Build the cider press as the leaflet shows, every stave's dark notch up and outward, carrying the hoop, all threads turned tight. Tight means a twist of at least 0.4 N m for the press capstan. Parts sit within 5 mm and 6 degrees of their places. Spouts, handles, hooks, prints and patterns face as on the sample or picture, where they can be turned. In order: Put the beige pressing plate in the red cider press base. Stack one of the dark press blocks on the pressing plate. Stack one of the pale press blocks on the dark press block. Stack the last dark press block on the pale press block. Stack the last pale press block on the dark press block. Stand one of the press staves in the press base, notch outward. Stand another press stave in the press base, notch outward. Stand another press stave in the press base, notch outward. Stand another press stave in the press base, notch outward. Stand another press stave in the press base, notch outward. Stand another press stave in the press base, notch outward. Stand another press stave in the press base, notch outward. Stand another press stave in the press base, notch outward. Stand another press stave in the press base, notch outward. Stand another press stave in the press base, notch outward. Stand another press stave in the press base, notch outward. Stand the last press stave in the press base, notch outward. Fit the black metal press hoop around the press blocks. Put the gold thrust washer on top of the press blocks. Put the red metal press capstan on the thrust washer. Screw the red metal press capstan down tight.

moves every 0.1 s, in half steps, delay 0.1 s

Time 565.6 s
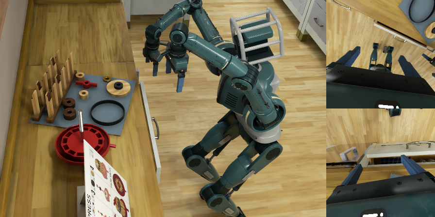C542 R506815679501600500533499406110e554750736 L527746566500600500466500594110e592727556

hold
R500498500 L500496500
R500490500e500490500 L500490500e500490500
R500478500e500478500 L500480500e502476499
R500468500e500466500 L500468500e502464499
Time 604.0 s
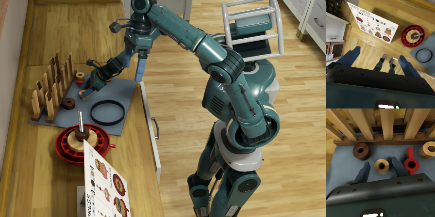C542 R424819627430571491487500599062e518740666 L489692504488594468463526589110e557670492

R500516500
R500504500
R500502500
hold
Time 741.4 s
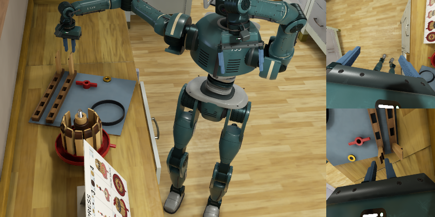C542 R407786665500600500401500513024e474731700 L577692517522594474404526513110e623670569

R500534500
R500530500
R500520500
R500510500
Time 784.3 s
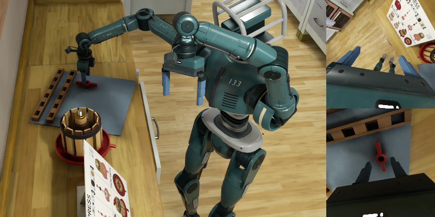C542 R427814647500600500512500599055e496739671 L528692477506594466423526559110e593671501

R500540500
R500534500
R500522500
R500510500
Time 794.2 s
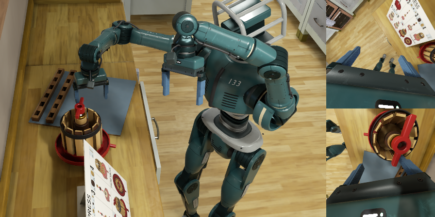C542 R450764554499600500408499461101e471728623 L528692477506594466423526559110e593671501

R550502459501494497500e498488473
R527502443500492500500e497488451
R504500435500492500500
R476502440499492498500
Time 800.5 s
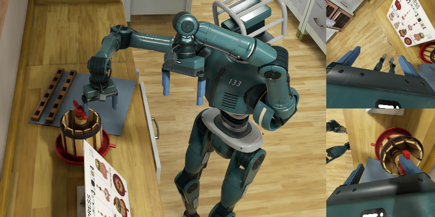C542 R457767539500600501410501456100e471728612 L528692477506594466423526559110e593671501

R436502486498518501500
R438502513500518500500
R450502534500518500500
R472500551499518503500
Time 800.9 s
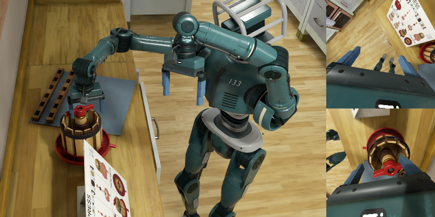C542 R445767537501600501405501468100e471727605 L528692477506594466423526559110e593670501

R493500560499518503500
R522500557500518500500
R536500542500518500500
R513500502500512500500
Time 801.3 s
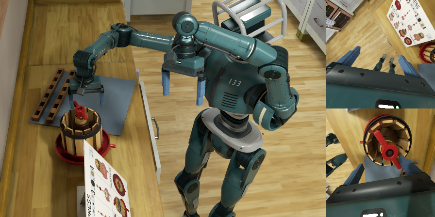C542 R446767549500600500402500481101e471728616 L528692478506594466423526559110e593670501

R476500467502504499460
R458504448
R456504449
R475502468
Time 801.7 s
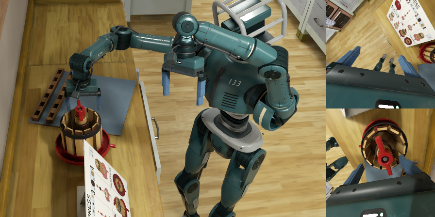C542 R441768542500600501401501485101e471728611 L528692477506594466423526559110e593670501

R492500491498500501500
hold
R500500500500500500460
R499500498500500500460
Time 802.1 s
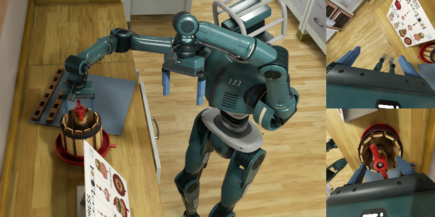C542 R439767540500600500401500485081e471727606 L528692478506594466423526559110e593670501

R500500500500500500460
R501500502500500500460
R500500500500500500460
R500500500500500500460
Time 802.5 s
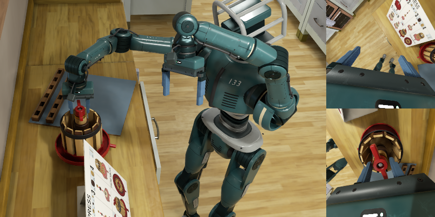C542 R439767540500600501401500485045e471727606 L528692478506594466423526559110e593670501

R500500500500500500460
hold
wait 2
R499500498500528500500
R499500498500558500500
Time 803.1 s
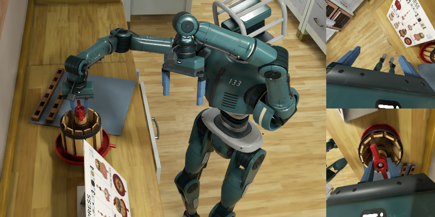C542 R439767540500600501401500485036e471727606 L528692477506594466423526559110e593670501

R499500498500582500500
R497500499500598500500
R497500499500606500500
R497500499500606500500
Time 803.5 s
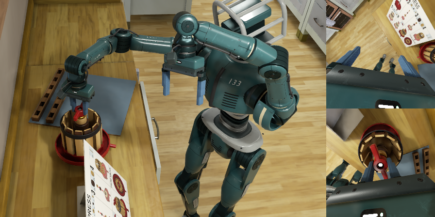C542 R439768540500600501408500540036e471727605 L528692478506594466423526559110e593670501

R497500499500606500500e502494503
R497500499500606500500
R497500499501608502500
R496500500501608502500
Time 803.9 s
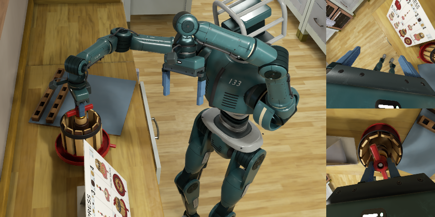C542 R439768540501600500463500593036e471727606 L528692478506594466423526559110e593670501

R496500500501608502500
R497500502501608502500
R497500502501606502500
R497500502501606502500
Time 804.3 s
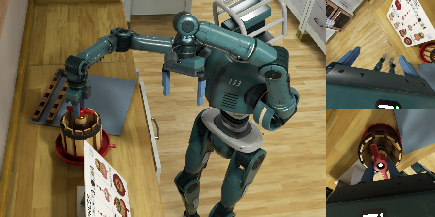C542 R439768540501600500540500592036e471727606 L528692477506594466423526559110e593670501

R497500502501606502500e501488497
R497500502501602502500
R497500502500588500500
R497500502500568500500
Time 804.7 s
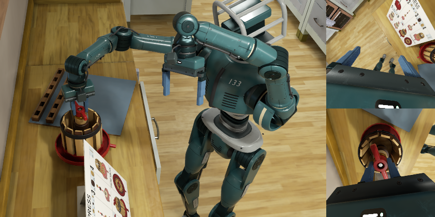C542 R439768540500600500593500538036e471725606 L528692477506594466423526559110e593671501

R497500502500538500500
hold
hold
R497500502500500500524
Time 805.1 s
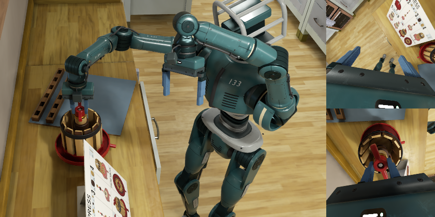C542 R439768540500600500600500507036e471725606 L528692477506594466423526559110e593671501

hold
hold
hold
hold
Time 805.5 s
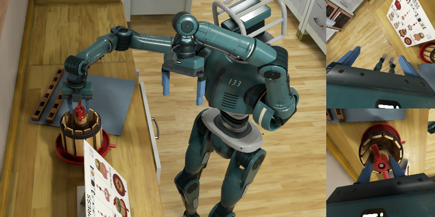C542 R438768540500600500600500507055e471725606 L528692478506594466423526559110e593671501

hold
hold
hold
R501488502
R501476502
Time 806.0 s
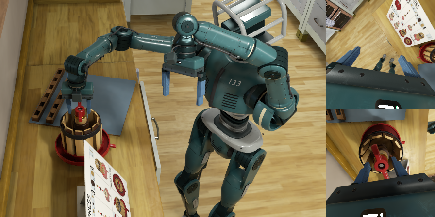C542 R439768540500600500600500507060e471725606 L528692477506594466423526559110e593671501

R500468500
R501470497502496499500
R500480500502466499500
R500492500500434500500
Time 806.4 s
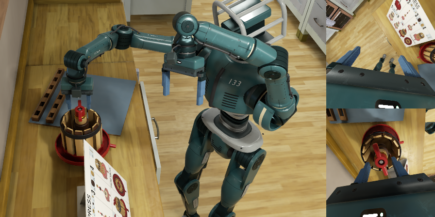C542 R439762540500600500600500508060e472723605 L528692478506594466423526559110e593671501

R498500501500412500500
R500502500500404500500
R500500500500400500500
R500500500500400500500
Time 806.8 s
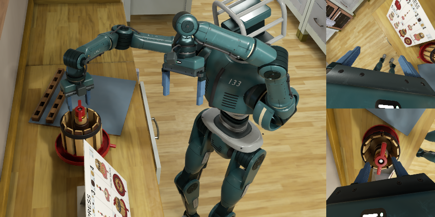C542 R439761540501600501578499562060e472723605 L528692478506594466423526559110e593671501

R500500500500400500500
R502500499500400500500
R502500499500400500500
R500500500500400500500
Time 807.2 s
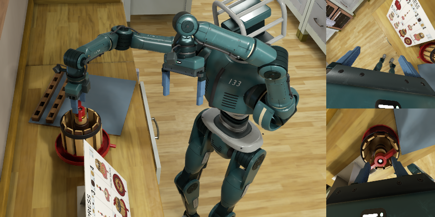C542 R439761540500600501515499599060e472724605 L528692478506594466423526559110e593671501

R500500500500400500500
R500500500500400500500
R501500502500400500500
R501500502500400500500
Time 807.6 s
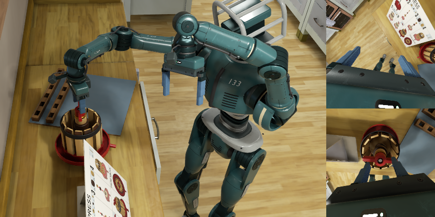C542 R439761540500600501444500583060e472724604 L528692477506594466423526559110e593671501

R500500500500400500500
R500500500500400500500
R500500500500406500500
R500502500500418500500
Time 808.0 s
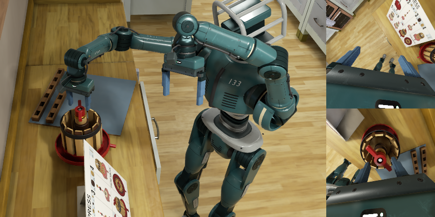C542 R439761540500600500403500523060e472725605 L528692477506594466423526559110e593671501

R500516500500450500500
R500530500
R500532500
R500524500500500500460
